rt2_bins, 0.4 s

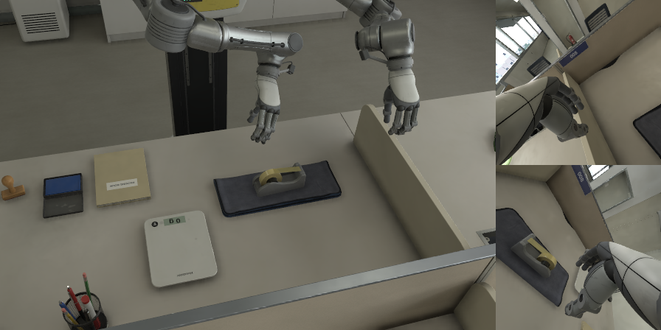R 515 72 183, 8 -42 -90, 100 1 9, 79, tips 11 3 134, 25 99 136, 6 99 135, -11 99 131. L 661 400 263, 0 0 -100, -100 0 0, 30, tips 15 -27 134, 25 -73 135, 6 -74 136, -11 -74 131. Camera 1497 -243 1101, -66 20 -72, 25 97 4

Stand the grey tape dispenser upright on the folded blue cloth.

1 128 128 128 128 128 128 59 128 128 128 128 128 128 128 128 128 128 128 128 128 128 128 128 128 128 181 128 128 128 128 128 128 128 128 128 128 128 128
